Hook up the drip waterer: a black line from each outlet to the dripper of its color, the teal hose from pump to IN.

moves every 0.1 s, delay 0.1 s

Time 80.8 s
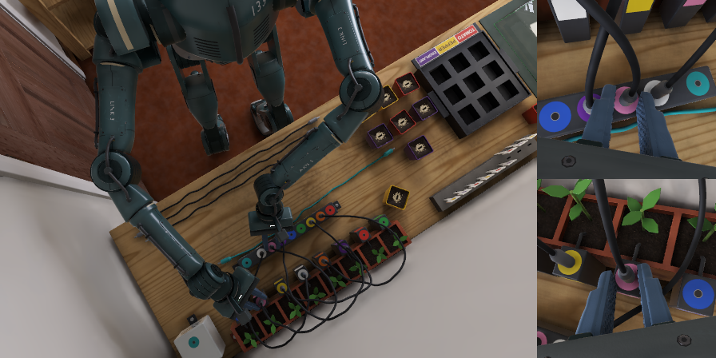C582 R499742204554577465445500417022e423691281 L508754238507576436401500488022e554682322

R498499501 L500499502
R493490504 L499490508
R486478509 L499477517e511480504
R478465514 L499465526e516468508
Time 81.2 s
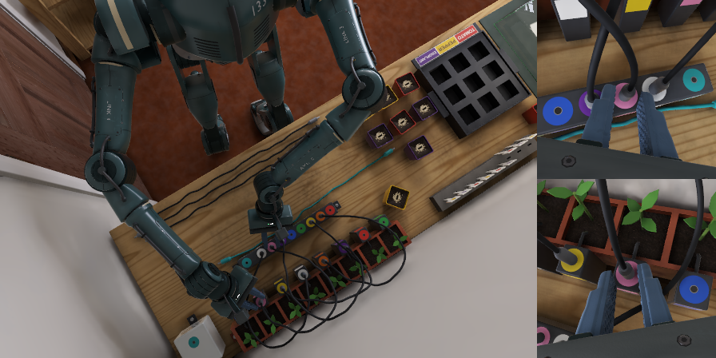C582 R497738205554576464445500417022e420690281 L508751241507577436401500489022e555680322

R472459518 L500458532
R469458519502497503500e465475507 L502458535504503500500e512481506
R469462519505494507500e477475507 L503461535508506501500e523470517
R472468517507491510500 L506469532512509501500e520470518
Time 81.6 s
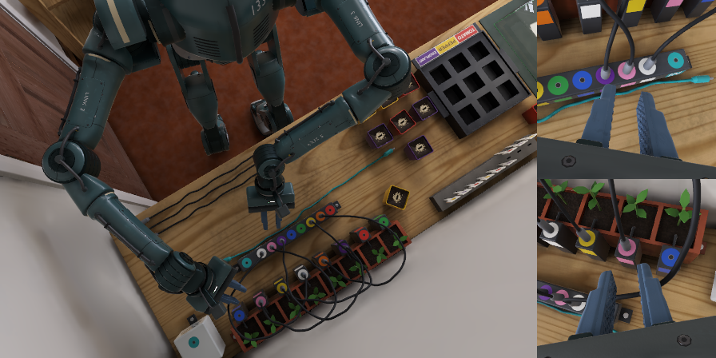C582 R485721212552578467447500415022e405681283 L508734254506579439400500491022e563668326

R475475516508489513500 L506475528514511500500
R477480514508488514500 L506481525516512500500
R478482513507488515508 L508483524517512499508
R476485514506488515500 L511485525516512498500
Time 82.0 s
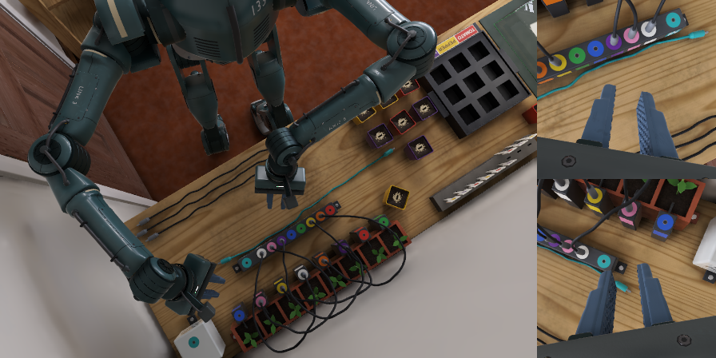C582 R474711218540590483460500408022e403672284 L510723266497590456400500507023e571658333

R474488515506488516500 L513488527516512498500
R472493514505489516500 L515493526516511497500
R471497514504489516500 L517496526516511496500
R470501515503488516500 L518500526516512495500
